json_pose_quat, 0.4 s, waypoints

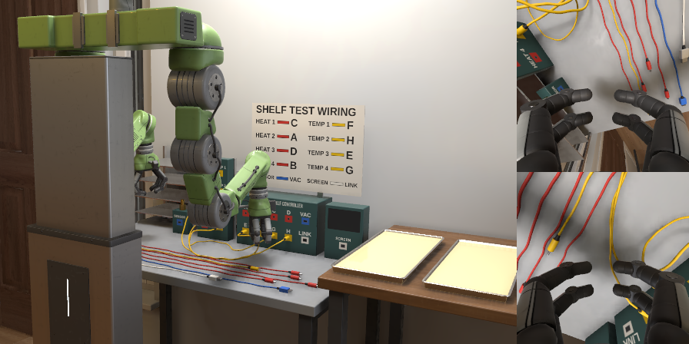R 452 -186 861, 4 -4 -100, 79 62 0, 26, tips 19 -21 131, 18 21 131, -18 21 131, -18 -21 131. L 440 259 978, 13 2 -99, -88 47 -10, 27, tips 18 22 130, 18 -22 131, -18 -22 131, -18 22 131. Base. Camera -1123 -1035 1351, 87 47 -14, 48 -88 1
{"right": {"position": [0.452, -0.186, 0.861], "rotation": [0.026, 0.436, 0.899, -0.010], "gripper": 0.026, "thumb": [0.019, -0.021, 0.131], "index": [0.018, 0.021, 0.131], "middle": [-0.018, 0.021, 0.131], "ring": [-0.018, -0.021, 0.131]}, "left": {"position": [0.440, 0.259, 0.978], "rotation": [0.060, -0.515, 0.855, -0.023], "gripper": 0.027, "thumb": [0.018, 0.022, 0.130], "index": [0.018, -0.022, 0.131], "middle": [-0.018, -0.022, 0.131], "ring": [-0.018, 0.022, 0.131]}, "base": [0.000, 0.000, 0.000]}

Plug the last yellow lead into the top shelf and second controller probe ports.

{"right": {"position": [0.396, -0.167, 0.844], "rotation": [0.008, 0.623, 0.782, -0.007], "gripper": 0.028, "index": [0.018, 0.022, 0.131], "middle": [-0.018, 0.022, 0.131]}, "left": {"position": [0.390, 0.342, 0.880], "rotation": [0.022, -0.650, 0.760, -0.006], "thumb": [0.018, 0.021, 0.130], "middle": [-0.018, -0.021, 0.131], "ring": [-0.018, 0.021, 0.131]}}
